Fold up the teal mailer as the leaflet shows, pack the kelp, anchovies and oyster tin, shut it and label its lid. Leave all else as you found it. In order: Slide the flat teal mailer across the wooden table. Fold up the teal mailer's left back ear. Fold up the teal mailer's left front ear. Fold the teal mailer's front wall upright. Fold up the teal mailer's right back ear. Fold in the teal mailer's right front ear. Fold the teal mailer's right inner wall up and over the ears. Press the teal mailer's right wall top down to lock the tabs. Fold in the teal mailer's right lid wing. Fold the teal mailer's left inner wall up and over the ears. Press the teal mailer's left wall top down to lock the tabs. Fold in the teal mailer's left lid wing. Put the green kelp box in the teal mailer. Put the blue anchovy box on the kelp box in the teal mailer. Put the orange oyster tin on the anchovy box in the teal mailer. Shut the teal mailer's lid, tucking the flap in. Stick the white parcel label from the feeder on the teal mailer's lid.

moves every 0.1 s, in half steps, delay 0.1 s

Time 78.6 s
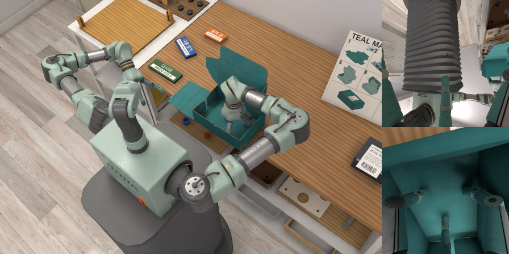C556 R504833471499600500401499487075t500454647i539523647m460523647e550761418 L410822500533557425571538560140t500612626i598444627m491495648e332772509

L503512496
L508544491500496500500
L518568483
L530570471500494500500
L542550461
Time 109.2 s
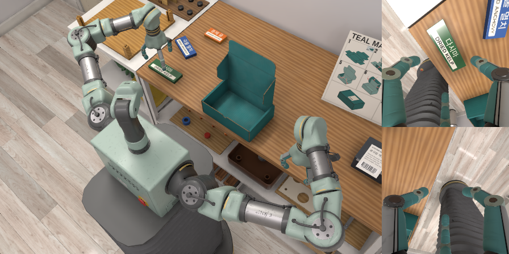C556 R557798400500600501427501432076t500454646i540523646m460523647e555751330 L428808549500600499566501575110t500563647i554469646m445468647e362754526

L495522507
hold
hold
L498498498
hold
L498502498t500497500i496503500m503502500
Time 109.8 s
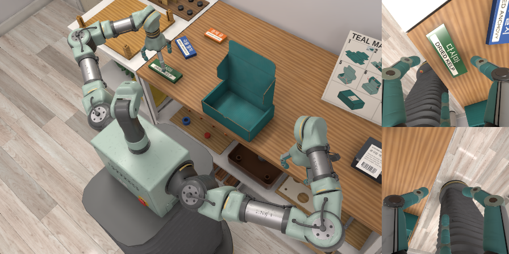C556 R557798400500600501427501432076t500454646i540523646m460523647e555751330 L428812551499600500566501575110t500563647i554469646m445468647e362756526

L498526502t500496500i495503500
L497554504i495503500m504502500
L497574506t500497500i496502500m504502500
L497580506m504502500
L497572504t500497500m503502500e504522503
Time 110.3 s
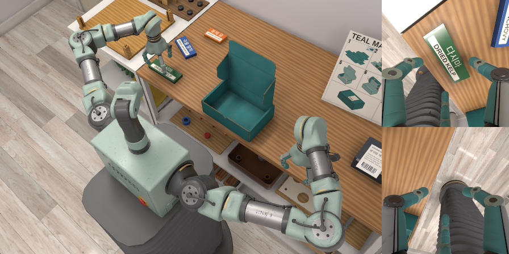C556 R557798400500600501427501432076t500454646i540523646m460523647e555751330 L427820551499600500566501575099t500559647i548472646m450471647e362759526

Re500492502 L498560502t500497500e506520503
L498552498t500495500i492505500m508505500
L500544498t500499500i500500501m501501500
L498532498
Lt500501500
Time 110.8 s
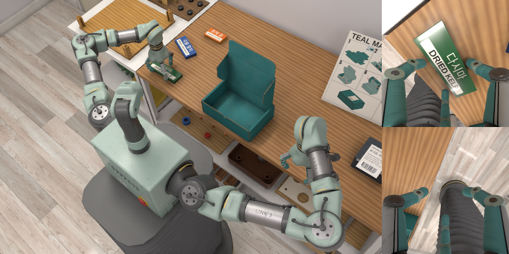C556 R557798400500600501427501432076t500454646i540523646m460523647e555750330 L427832552499600500566501575089t500554647i545474647m455474647e362764527

Lm498499500
hold
Li500500499
hold
Lt500496500i497501500m503502500
Lt500495500i496502500m504502500
Li496503500m504502500
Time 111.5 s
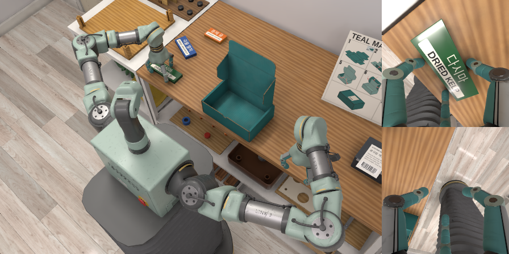C556 R557798400500600501427501432076t500454646i540523646m460523647e555750330 L427833552499600500566501575090t500553647i546473647m454473647e362765527

Lt500495500i496503500m504502500
L500498498t500495500i496503500m504503500
Lt500495500i496502500m504503500
Lt500501500i499500500m504503500
Lt500501500m504503500
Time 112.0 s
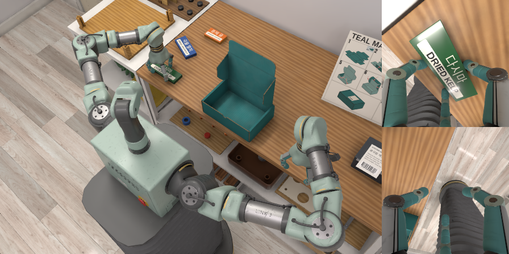C556 R557798400500600501427501432076t500454646i540523646m460523647e555750330 L427833552499600500566501575079t500548647i541476647m459476647e362765527

Li501500500m504503500
Lt500497500i497502500m502501500
Lt500491499i491505499m507504499
Lt500487498i486509497m512507497
Lt500487498i487509497m512509497
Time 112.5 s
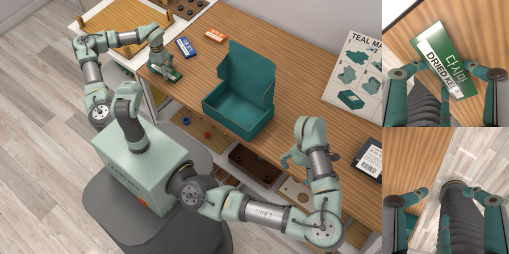C556 R557798400500600501427501432076t500454646i540523646m460523647e555750330 L427834552499600500566501575073t500547647i537477646m464477647e362765527

Lt500484498i490510498m511511497
Li494509499m507511498
Lt500485498
Li495510498m505511498
hold
Li496511498m505512498
L498494500
L498484498i497511499m504512498
L497470495
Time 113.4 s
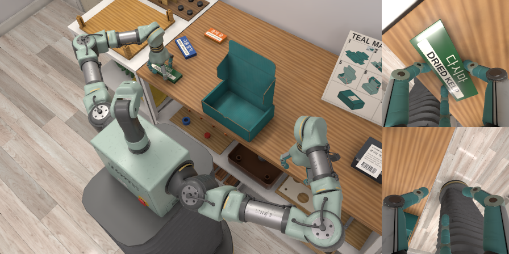C556 R557798400500600501427501432076t500454646i540523646m460523647e555750330 L427833552499600500566501575066t500547647i532479646m468479646e362765527

L496448491
L495428485i498511498m503512498
L492406480i490507497m510508497
L491394474
L489386471
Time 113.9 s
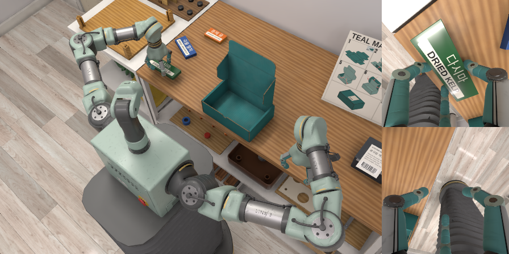C556 R557798400500600501427501432076t500454646i540523646m460523647e555750330 L427824550500600500566500575066t500548647i532480646m469480646e360761526

L489388471i494509498m506509498
L492416478
Li496510498
hold
hold
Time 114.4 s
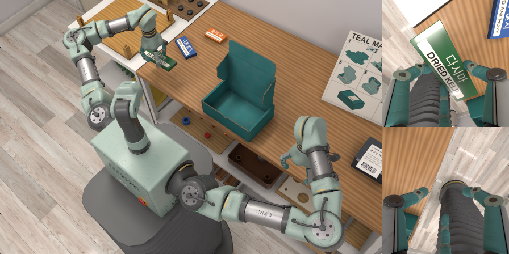C556 R557798400500600501427501432076t500454646i540523646m460523647e555750330 L425806546500600500566500575062t500547647i529479646m471479646e358754525

Li496510498m504510498
hold
L503496493
L533498468
L567502437i497511498m504511498
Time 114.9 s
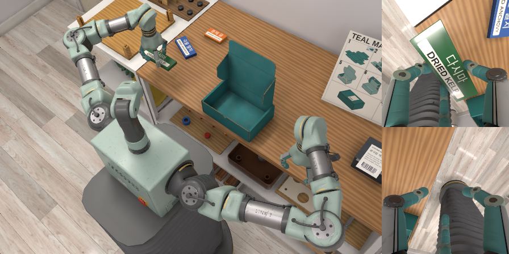C556 R557798400500600501427501432076t500454646i540523646m460523647e555750330 L425805545499600500566501575062t500547647i529479646m472479646e359754525

L594504414500502500500e573490524
L608506403e593488526
L611506397500504498500
L610506395i498510498m503511498
L603506389
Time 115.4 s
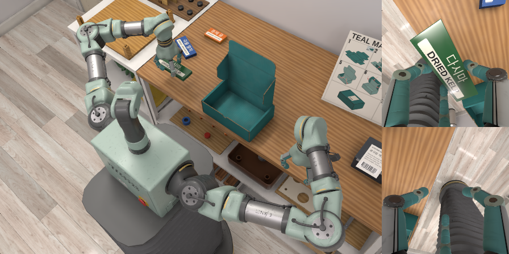C556 R557799400500600501427501432076t500454646i540523646m460523647e555750330 L444806529499600500567500574062t500547647i529480646m472479646e372752528

L595508386
L583508377498502500500
L572510371
L574508372m502511498
L579506377
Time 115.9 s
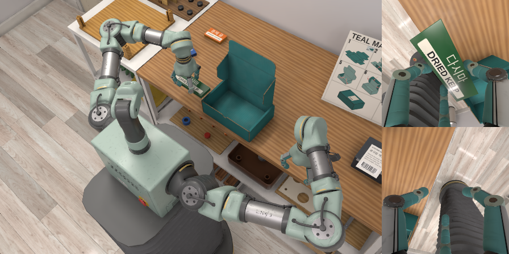C556 R557799400500600501427501432076t500454646i540523646m460523647e555750330 L462808506499600500568501573062t500547647i529480645m472480646e394752531

L591504385
L602504395i499511498m501511498
L607502409
L608502425
L604500447
